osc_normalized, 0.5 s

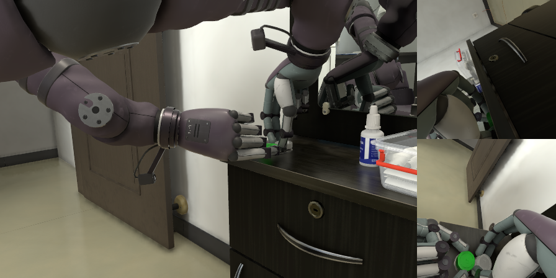R 698 -425 641, -2 4 -100, 73 69 1, 17, tips 17 24 139, 23 53 140, 6 60 140, -9 35 58, -23 35 52. L 664 -410 634, 91 -37 -21, 37 93 -1, 9, tips 14 -26 138, 14 -63 140, 7 -38 66, -9 -37 58, -23 -35 52. Camera 92 -680 789, 81 54 -21, 55 -84 -4

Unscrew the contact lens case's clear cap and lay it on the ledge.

[0.000, 0.000, 0.000, 0.000, 0.000, 0.000, 0.68, 0.001, -0.203, 0.063, 0.020, 0.087, 0.034, -0.001, 0.122, 0.049, 0.000, 0.000, 0.000, -0.006, 0.004, 0.000, 0.000, 0.000, 0.000, 0.000, 0.000, 0.000, 1.00, -0.013, -0.005, 0.005, 0.000, 0.000, 0.000, 0.000, 0.000, 0.000, 0.000, 0.000, 0.000, 0.000, 0.000, 0.000]
